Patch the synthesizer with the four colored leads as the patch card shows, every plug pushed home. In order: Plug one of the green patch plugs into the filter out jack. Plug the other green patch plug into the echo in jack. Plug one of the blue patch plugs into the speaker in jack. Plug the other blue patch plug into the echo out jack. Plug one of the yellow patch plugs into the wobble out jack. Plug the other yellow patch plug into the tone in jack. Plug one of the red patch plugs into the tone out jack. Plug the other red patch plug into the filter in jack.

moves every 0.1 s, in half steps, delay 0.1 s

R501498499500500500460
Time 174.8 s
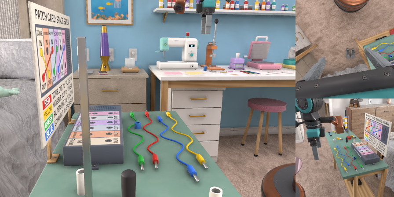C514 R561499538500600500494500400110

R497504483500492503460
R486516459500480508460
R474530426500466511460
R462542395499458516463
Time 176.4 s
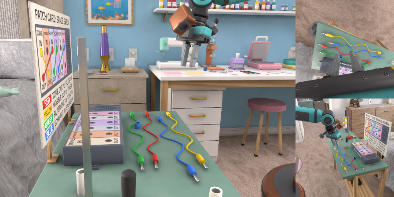C514 R532527469482597483571500429027

R437558352485450510500
R437556352485450510500
R434556352485450507500
R433554353485450507500
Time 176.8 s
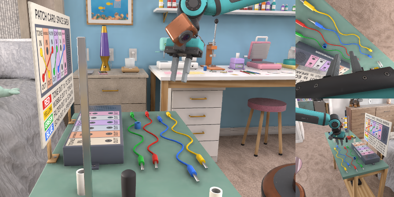C514 R522536446484594471587500451027

R430554353483450506500
R431554355482450505500
R431556355482450505500
R433560356480450503500
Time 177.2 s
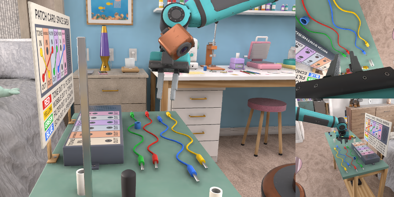C514 R511545423490591460597500476027

R434562360482450502500
R437564369483454500500
R448566390486460500500
R460564415487470499500
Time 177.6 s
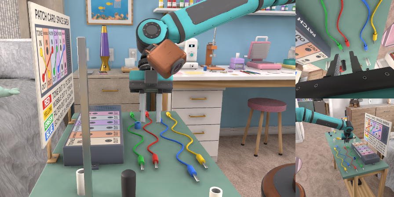C514 R501555401501587451600500502027

R475550445490480499500
R487530471
hold
R500500497499498501500
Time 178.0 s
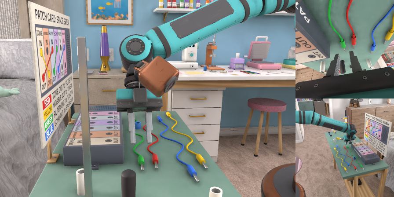C514 R496563392508585448599499513027

hold
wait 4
R502494504
hold
hold
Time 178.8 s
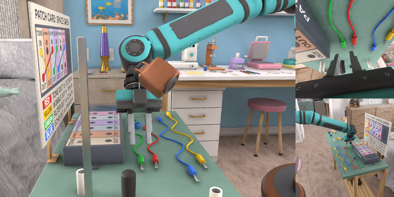C514 R496563392507585447599500514027

hold
hold
R503514503
R503530503500502500500
R503546503
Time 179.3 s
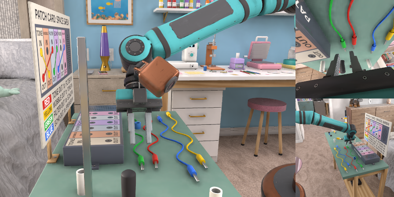C514 R496563392507585447599500514027

R501550501
R503544500500502500500
R501534501
R501520501
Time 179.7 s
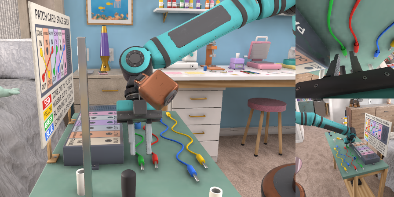C514 R496571392507585447599500513027

hold
hold
hold
hold
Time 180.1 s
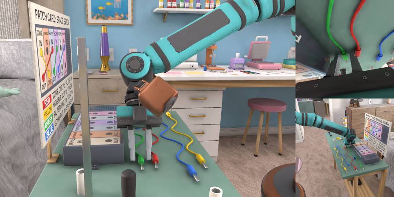C514 R496574392507585447599500512027

R501498501500500500473
hold
hold
hold
R501484501503500500500
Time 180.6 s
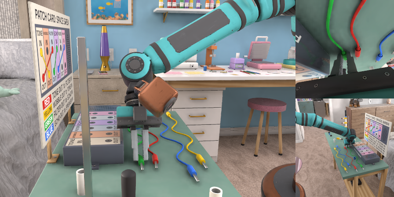C514 R496574392507585447599500512012

R502458504509498503500
R496426510521496504500
R489396523536490506500
R478384535553484509500
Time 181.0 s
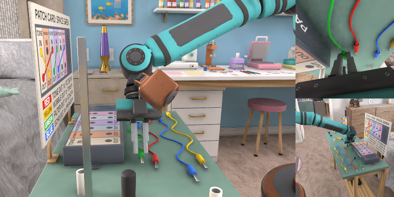C514 R496568393507588453599500514012

R470386549565478512500
R465398557573474517500
R463412562576470522500
R468428560573466525500
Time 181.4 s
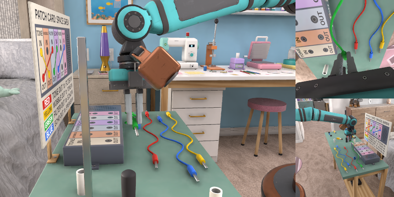C514 R491551400504599485597500526012

R473442557569458527500
R481462549562450528500
R494480538552440530500
R505498530543434530500
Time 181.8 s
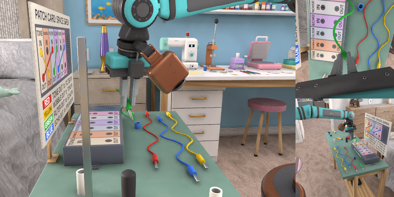C514 R487543409489597520588500547012

R513512524535428527500
R508516524530428529500
R498510531529432533500
R480496539528442540500
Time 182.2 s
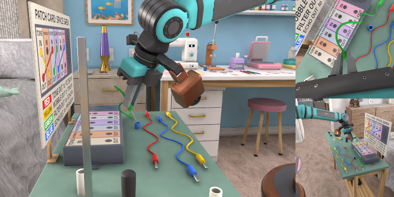C514 R488545413463588530564500577012

R463482548527454545500
R446484545524466542500
R436498536518476536500
R437520520513484527500
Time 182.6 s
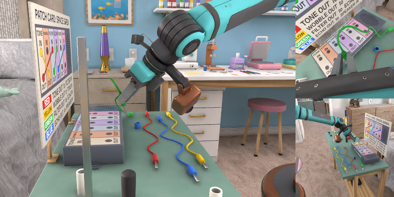C514 R481543420438573529543500590012

R445536506508492518500
R460536498
R477522498
R490508499
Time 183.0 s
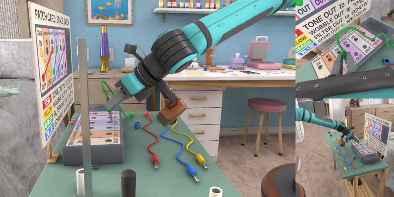C514 R473549421430565529538500592012

hold
hold
hold
R501504501
R501510501
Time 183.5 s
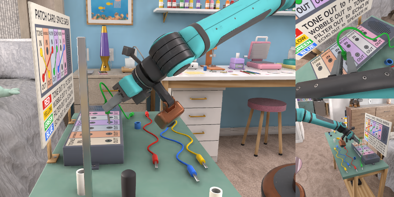C514 R472549420429564529538500592012

R503516503
R503514503
R503512503
R503512500
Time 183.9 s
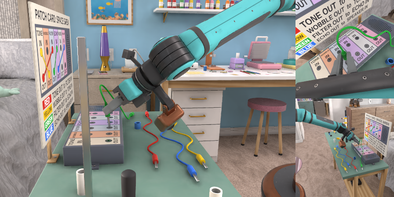C514 R472552421429564529538500592012

R507510498
R511508497
R513504498
R510502498500498500500
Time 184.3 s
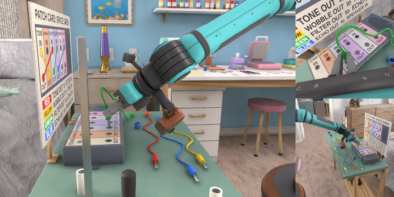C514 R472554420429564529538500592012

hold
hold
hold
R506498500496500490500
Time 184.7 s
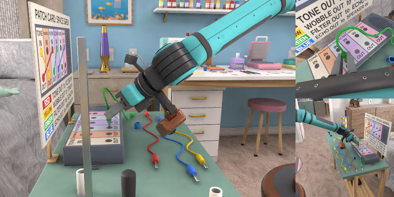C514 R473554420428564529538500593012

R506502500492500482500
R506508500489500476500
R506514500489500473500
R506522500491500480500
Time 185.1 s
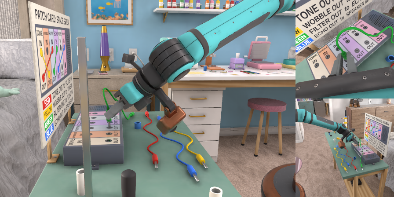C514 R473555420433569527538500593012

R503530500494500486500
R503534500
R501534501
R500532503
